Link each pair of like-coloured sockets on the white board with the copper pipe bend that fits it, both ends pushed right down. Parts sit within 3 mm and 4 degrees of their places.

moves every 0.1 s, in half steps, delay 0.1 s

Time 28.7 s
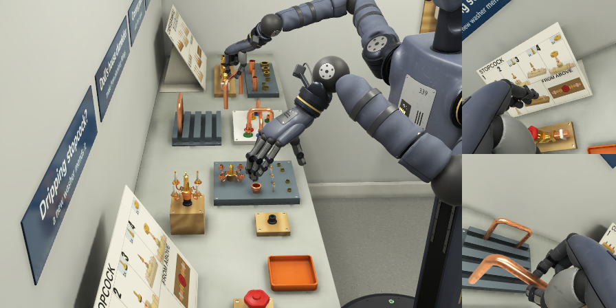C529 R504679711489599505409488539003t516534624i516559626m506545563r490543556l478542551e605621725 L524653509500600500594500535096t515512623i521394624m504394625r487393622l472396602e604639472

R592512488497526499500
R579526491497524499500
R548552495499516498500
R519572499499508498500
R502568499499504498500
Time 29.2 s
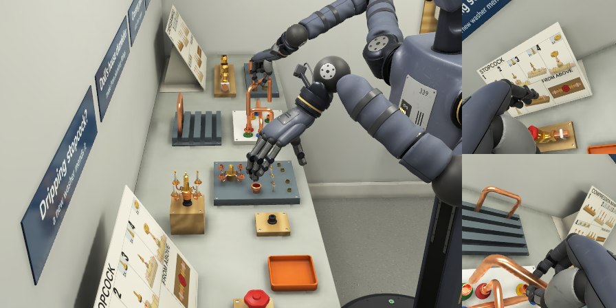C529 R524688709490599506418488556003t516534624i516559626m506545563r490543556l478542551e619614723 L524652509500600500594500535096t515512623i521394624m504394625r487393622l472396602e604639472

R497548499
R500522500
hold
R502498499
hold
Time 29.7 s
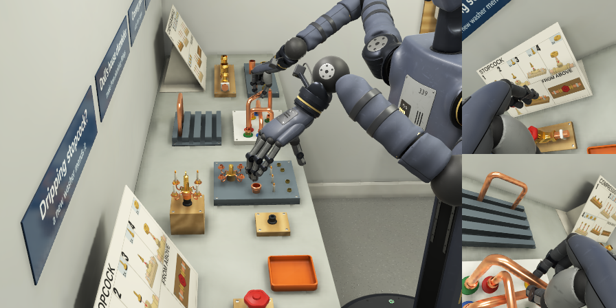C529 R524696709491599506419489557003t516534624i516559626m506545563r490543556l478542551e615617725 L524653509500600500594500535096t515512623i521394624m504394625r487393622l472396602e604639472

hold
hold
R500500500
hold
R501500502
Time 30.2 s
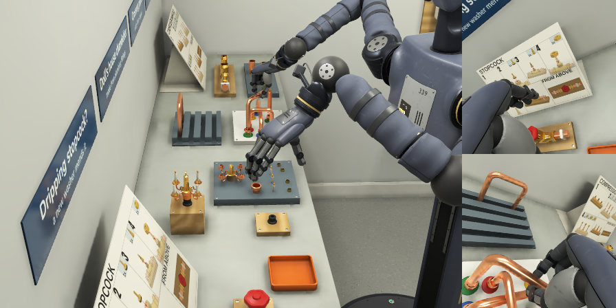C529 R523696709491599506419489557003t516534624i516559626m506545563r490543556l478542551e615618725 L524653509500600500594500535096t515512623i521394624m504394625r487393622l472396602e604639472

hold
hold
hold
R501500497503500501500
R501504497
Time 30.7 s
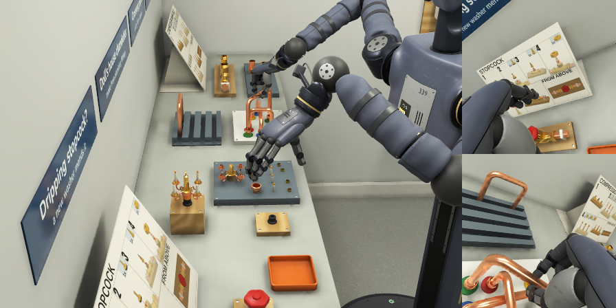C529 R523697710491599507419488557003t516534624i516559626m506545563r490543556l478542551e615618725 L524653509500600500594500535096t515512623i521394624m504394625r487393622l472396602e604639472

R501508497503500501500
R502508499503500501500
R502514499
R502520499
R502526499
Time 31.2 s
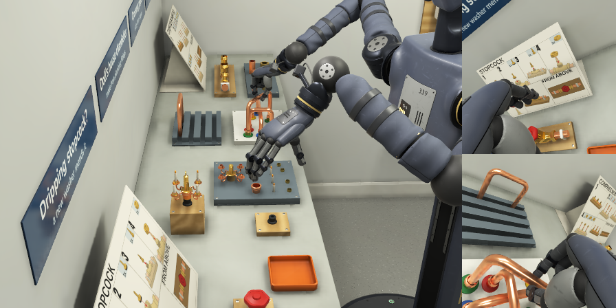C529 R524700709490599509419487557003t516534624i516559626m506545563r490543556l478542551e613619725 L524653509500600500594500535096t515512623i521394624m504394625r487393622l472396602e604639472

R500526500
R500516500
hold
hold
hold
